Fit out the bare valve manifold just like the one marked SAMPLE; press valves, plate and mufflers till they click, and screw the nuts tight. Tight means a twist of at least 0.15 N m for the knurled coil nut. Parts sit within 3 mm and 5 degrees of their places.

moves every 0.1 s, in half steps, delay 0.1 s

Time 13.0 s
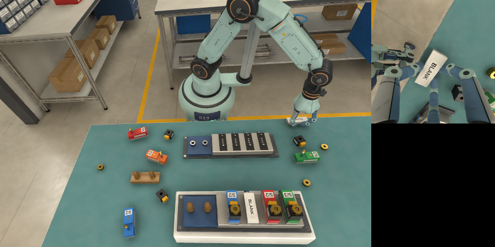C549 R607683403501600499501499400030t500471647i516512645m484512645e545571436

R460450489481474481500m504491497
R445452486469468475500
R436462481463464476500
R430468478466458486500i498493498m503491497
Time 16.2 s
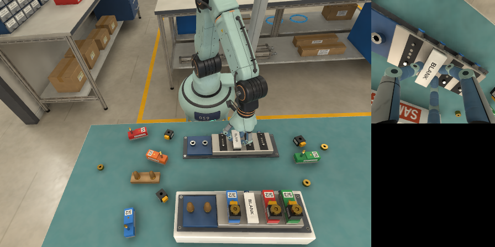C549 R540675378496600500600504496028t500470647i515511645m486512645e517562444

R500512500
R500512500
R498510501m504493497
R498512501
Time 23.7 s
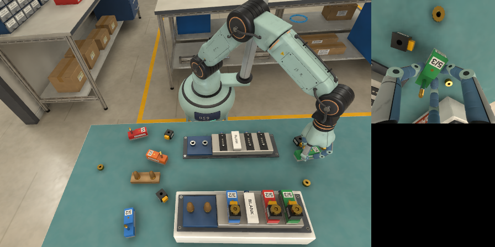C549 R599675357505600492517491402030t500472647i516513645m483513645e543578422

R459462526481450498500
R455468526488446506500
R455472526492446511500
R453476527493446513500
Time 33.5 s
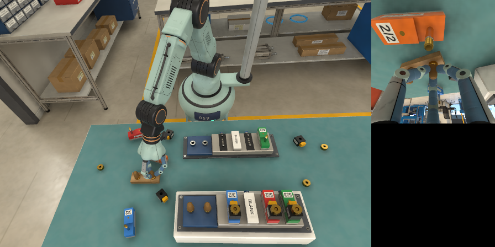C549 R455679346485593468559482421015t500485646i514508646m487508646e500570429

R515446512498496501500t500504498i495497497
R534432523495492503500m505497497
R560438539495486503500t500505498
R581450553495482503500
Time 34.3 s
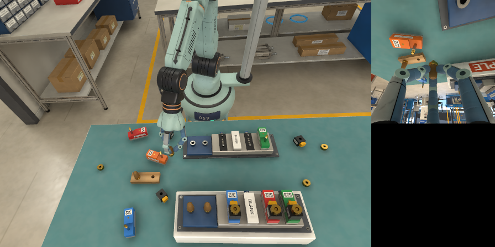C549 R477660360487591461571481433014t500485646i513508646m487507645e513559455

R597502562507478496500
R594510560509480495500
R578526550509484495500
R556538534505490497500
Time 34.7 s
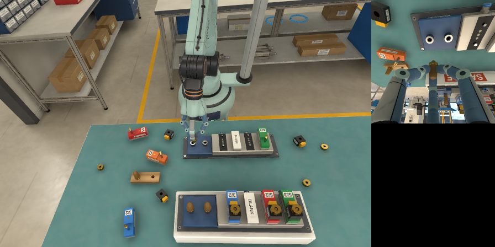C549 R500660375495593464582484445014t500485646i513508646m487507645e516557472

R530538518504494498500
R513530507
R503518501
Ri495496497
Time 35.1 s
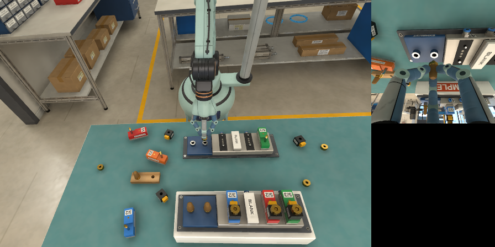C549 R506668379497594466584484448014t500485646i513508646m487507645e515558470

hold
hold
R500502500502500499500
R503506501504500500500
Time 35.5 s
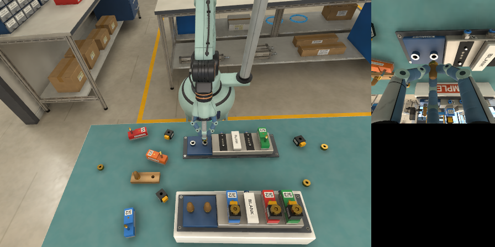C549 R506668379497594466584484448014t500485646i514507645m487507645e515558470

R503510501505500502500
R501512502505500502500m505497498
R500512500
R500512500
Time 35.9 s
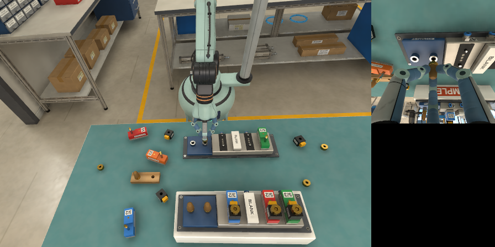C549 R506670379496595470584487447014t500485646i513507645m487507645e515558467

R501510502
R501510502
R500512500
R499512498
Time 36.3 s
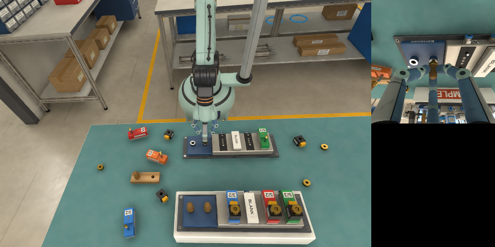C549 R506672379496595470584487447014t500485646i513507645m487507646e514558466

R500510500
R500510500
R500512500
R500514500
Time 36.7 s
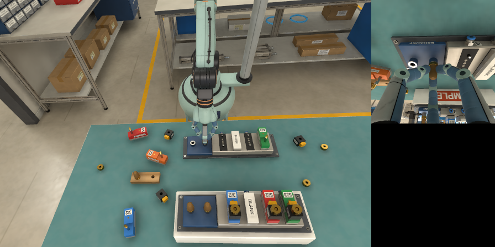C549 R506674379496595470584486447014t500485646i513508645m487508646e514558464

R500498500t500505498i497496499m506496497
hold
hold
hold
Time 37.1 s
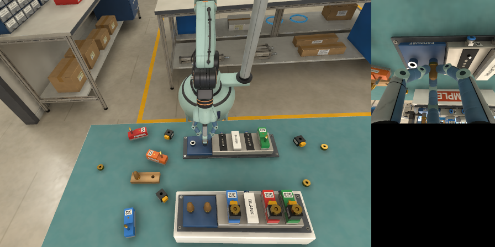C549 R506675379496595470584487447014t500485646i513507645m487508646e514558464

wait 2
R500496500
hold
R500496500
hold
Rt500506497i495497498
hold
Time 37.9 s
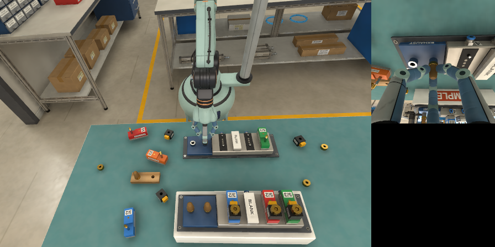C549 R506674379496595470584487447015t500485646i514508646m487508646e514558464

Rt500504498i496498498m505497498
Rt500501499i499499499m502499499
R500500500t500499500i501500500m499501500
Rt500497500i503501500m497502500
Rt500495500i504503500m495503500
Rt500492500i507504500m494503500
Ri505503500m495503500
hold
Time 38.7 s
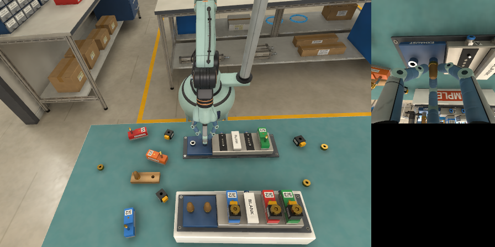C549 R506674379496595470584487447025t500479646i518510646m482510646e514558464

R500498500t500499501
R501482502
R498462501i500501500
R488442495498502501500
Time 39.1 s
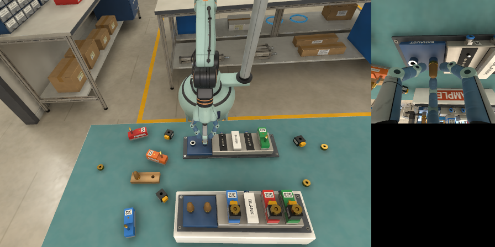C549 R506672379496595470584486447032t500476647i521512646m479512646e514558466

R473428487496506500500t500499500m499500501
R442438471491512500500
R413456457488516502500m499500500
R397476449488520504500
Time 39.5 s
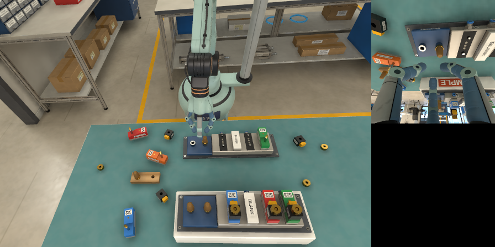C549 R497658375494594465581484443034t500475647i521512646m478512647e517558470

R394490447493522504500
R395500449495524503500
R393504450495524503500
R392508448494524501500
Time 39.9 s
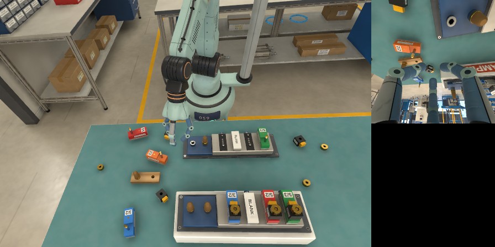C549 R474656363487592462570481432034t500475647i521512646m478512646e514559456

R395514449496524500500
R396520448502522499500
R402528449505520497500
R415538458507516496500
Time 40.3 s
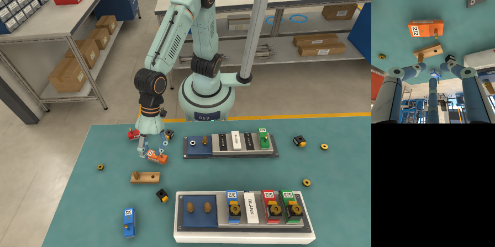C549 R454658354483592464559480422034t500475647i521512646m478512646e506563443

R439542469505512497500
R464538483502508499500
R487530493
R497518499
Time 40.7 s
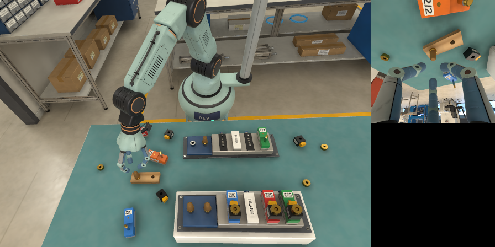C549 R440666347482593469551482416034t500475647i521512646m478512646e496570430

hold
hold
hold
R504512498
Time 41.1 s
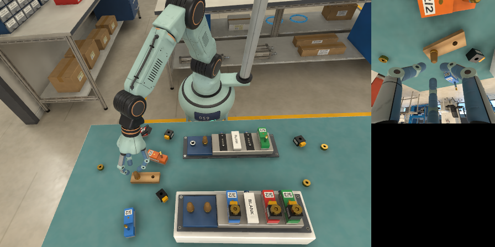C549 R440668347482593469551482416034t500475647i521512646m478512646e496570430

R505526497
R504536498
R500542500t500507499i496497500m505497500
R500536500t500503500i499499500m501499500
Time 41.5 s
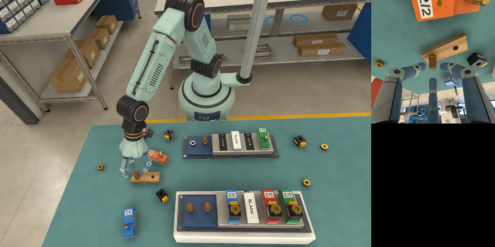C549 R440674346482593469551482416034t500475647i521512646m478512646e495572428

R501528502t500505498i495497498m506497498
R501516502t500504500i496498500m504498500
Ri497499501
Ri498499501m502499501
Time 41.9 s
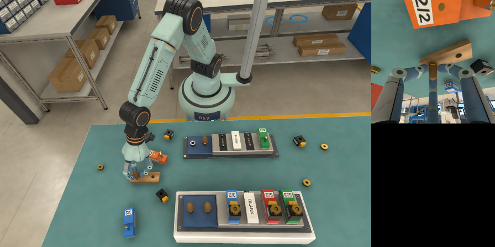C549 R440679347482593469551482416021t500482646i516509646m484509646e494573426

Rt500504500i497498500m504498500
Rt500504500i496497500
Rt500500501i496498500m501500500
Rt500501500i499500500m501499500
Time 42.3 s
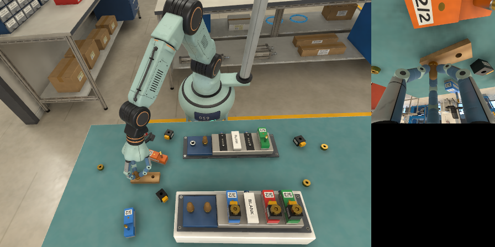C549 R440679347482593469551482416017t500484647i514508647m485509647e494573426

Rt500504498i496498497m506496497
Rt500507497i494496496m509494496
Rt500505497i495497497m507496496
Rm506496497
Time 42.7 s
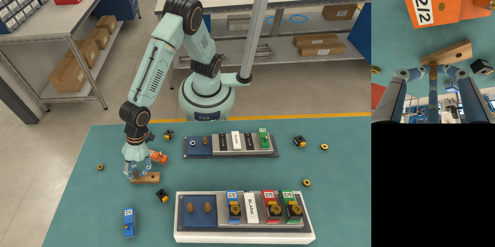C549 R440679347482593469551482416015t500485647i513508646m486508647e494573426

hold
hold
R500484500t500505498
R500464500
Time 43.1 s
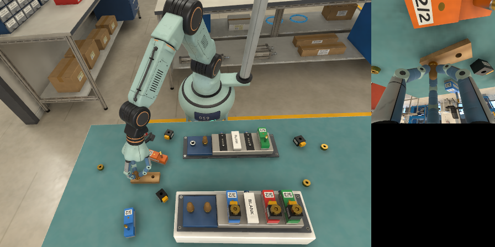C549 R440678346482593469551482416015t500485646i513508646m486508646e494573426

R506442503498498501500i495497497
R517428511496494502500i494497497
R539424527494492505500t500506498m506496497
R561430540494488505500
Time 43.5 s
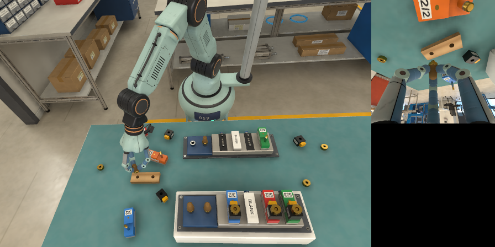C549 R444664349481592465555480419015t500485646i513507646m486508646e500567435

R578450547497486504500
R586470553501486502500t500507497i493496497m507495496
R590486557504484500500
R590496557504484498500
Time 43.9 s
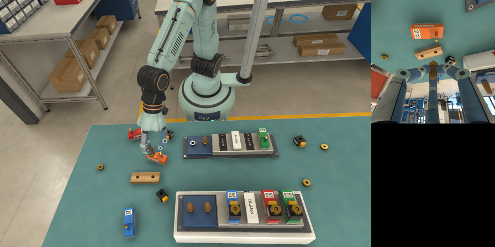C549 R460656359482591462562481424015t500485646i513508646m486508646e509561448

R592504556505484497500
R592510556505484497500
R591520554506484495500
R584526553508486494500
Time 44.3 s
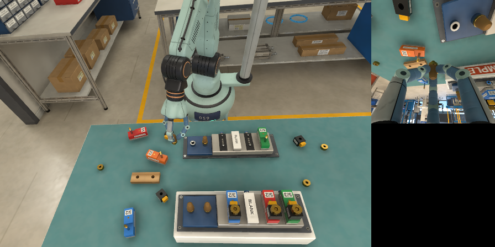C549 R482658373488592463572482432014t500485646i513508646m487508646e518558466

R569538543506488495500
R548544527505492497500
R528540515504496498500
R510530506
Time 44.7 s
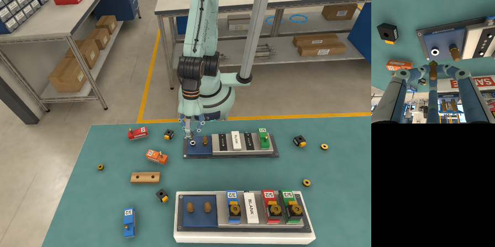C549 R494666380492594466575483436014t500485646i513508646m487508646e517558470

R501516502
hold
hold
R500500500
R502506499504500498500
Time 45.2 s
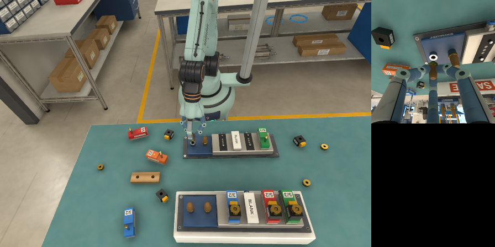C549 R494668380493594466575483436014t500485647i513508646m487508646e517558468

R502510499506500499500
R499512498507500501500
R500510500504500500500
R502510499
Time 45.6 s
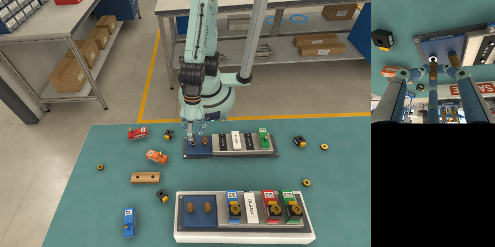C549 R494670380493595470575486436014t500485647i513508646m487508646e516558465

R500512500
R500512500i494495496m506495497
R500512500
R500510500
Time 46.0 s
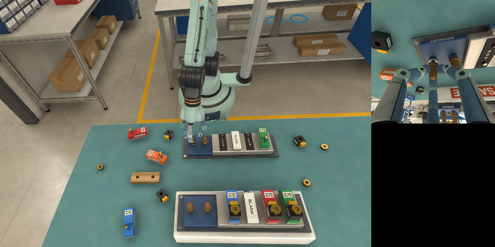C549 R494673380493595470575485436014t500485647i513507646m486508646e515558463

R500510500
R500512500
R500512500
R500500500
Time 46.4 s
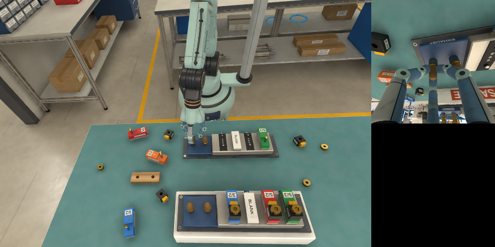C549 R494675380493595470575485436014t500485646i513507645m486508646e515558462

hold
hold
hold
hold
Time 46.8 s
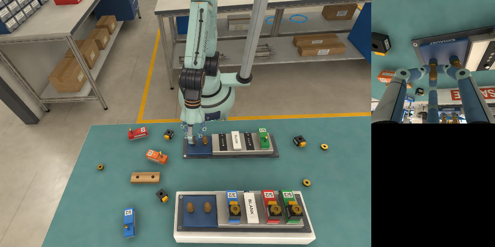C549 R494674380493595470575486436014t500485646i513507645m486508646e515558462

hold
R502498499t500506497i496497498m506496497
R502496499t500505498i497497499m505497498
Ri497498499
R500496500t500506497i495497498m506496497
Rt500507497m507496497
Ri493496497m508496496
Rt500505498i495497498m506497497
R502500499t500502499i498499499m502499499
Rt500499500i501501500m499501500
R500500500t500497500i503502500m497502500
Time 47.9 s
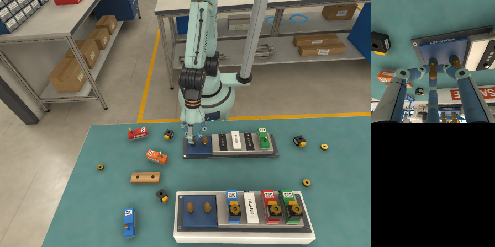C549 R494674380493595470575485436015t500484647i514507646m486508647e515558462

Rt500495500i505503500m495503500
Rt500492500i507505500m493504500
Rt500494500i505504501m495503500
hold
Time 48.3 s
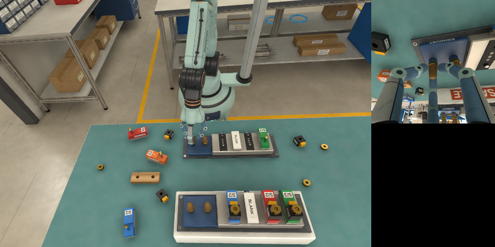C549 R494674380493595470575485436029t500477647i519510646m480511647e515558462

R500498500
R500482500
R499460498500498500500
R491438487501494502500
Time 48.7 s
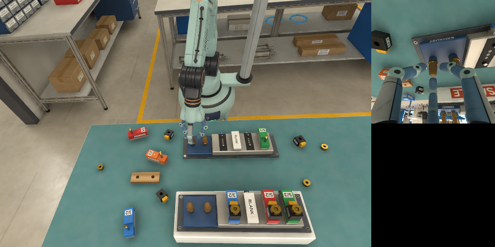C549 R494671380493595470575485436033t500476647i521512647m479512647e516558464

R477428469497490504500t500495500i505503500m495503500
R455438440493484508500t500489500i510506500m491506500
R441460416489478514500
R432478403490472519500
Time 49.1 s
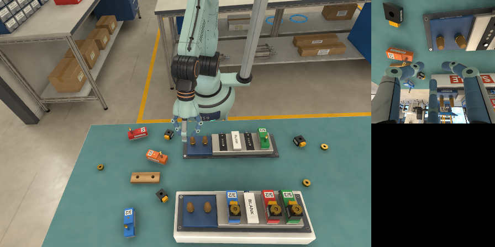C549 R486657368491593465583488446050t500467647i528516647m472517647e516558462

R428486400493470522500
R429494402496468522500m499500500
R428500400498468522500
R431504401499468521500
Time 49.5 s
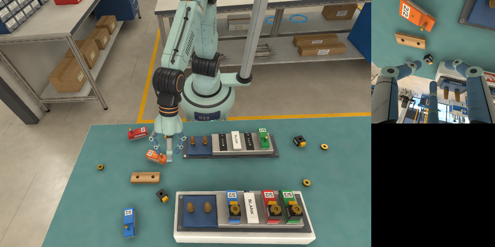C549 R470655346487591460595500468055t500465647i531518647m470518647e509563444

R430506399499466521500
R427510398500466518500
R428512400504468512500
R433516404509470500500
